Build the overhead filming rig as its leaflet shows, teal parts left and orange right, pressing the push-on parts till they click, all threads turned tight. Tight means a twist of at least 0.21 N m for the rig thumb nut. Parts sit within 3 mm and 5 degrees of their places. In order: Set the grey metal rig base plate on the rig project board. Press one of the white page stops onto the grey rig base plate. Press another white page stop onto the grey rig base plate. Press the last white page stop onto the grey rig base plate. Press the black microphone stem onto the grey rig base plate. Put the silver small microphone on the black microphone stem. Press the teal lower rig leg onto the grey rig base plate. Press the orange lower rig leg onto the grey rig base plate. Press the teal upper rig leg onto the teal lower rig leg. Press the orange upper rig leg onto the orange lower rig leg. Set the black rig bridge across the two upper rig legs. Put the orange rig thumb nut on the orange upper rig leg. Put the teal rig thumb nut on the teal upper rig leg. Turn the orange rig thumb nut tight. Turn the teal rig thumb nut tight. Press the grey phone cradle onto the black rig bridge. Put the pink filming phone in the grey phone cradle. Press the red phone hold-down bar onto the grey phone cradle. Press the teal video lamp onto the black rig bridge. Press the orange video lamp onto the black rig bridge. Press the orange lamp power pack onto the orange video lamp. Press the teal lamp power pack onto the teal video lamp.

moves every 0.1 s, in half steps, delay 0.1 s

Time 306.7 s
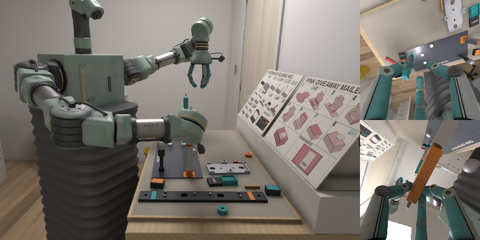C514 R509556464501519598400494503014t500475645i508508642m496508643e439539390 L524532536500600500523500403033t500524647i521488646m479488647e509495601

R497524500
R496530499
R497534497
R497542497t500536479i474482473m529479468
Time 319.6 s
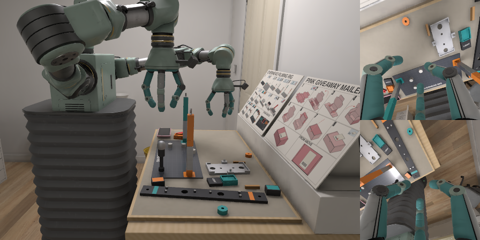C514 R490532420500600500413500450046t500469646i527516647m473516646e441491373 L547559512502600493520493402062t500519649i543476646m458477647e500502571

hold
hold
hold
R503510506500494500500t500494500i506503499m495503500
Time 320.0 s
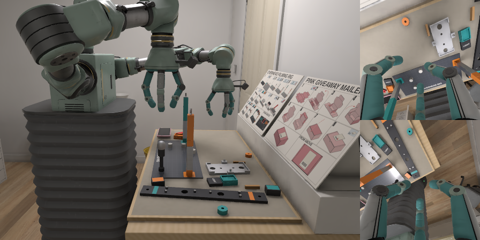C514 R490532420500600500413500451046t500469646i527516647m473516646e441491373 L547559512502600494520493402062t500519649i543476646m458477647e500502570

R512526508500486500500t500485500i513507499m488507500
R526554510501474499500t500483500i515508500m486508500
R540580515503462500500
R552600518504452498500
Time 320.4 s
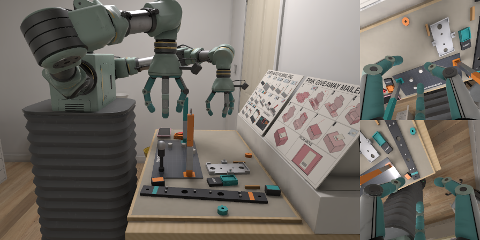C514 R493537421500600500418500443073t500454647i539522646m462522646e442492373 L547559512502600494520493402062t500519649i543476646m458477647e500502570

R557612520504446498500
R560618523504444498500i501501500
R560620523504442496500
R560620523504442496500
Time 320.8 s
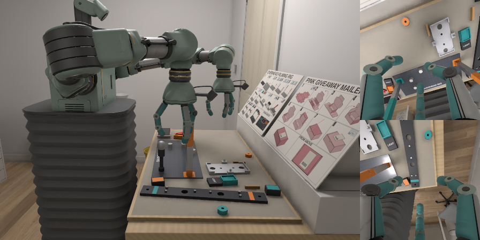C514 R503556424499600502439501421081t500451646i542524647m458524646e450498375 L547559512502600494520493402062t500519649i543476646m458477647e500502570

R560620523504442496500
R560620520504442496500e564540531
R559620522504444496500
R552612518504450496500
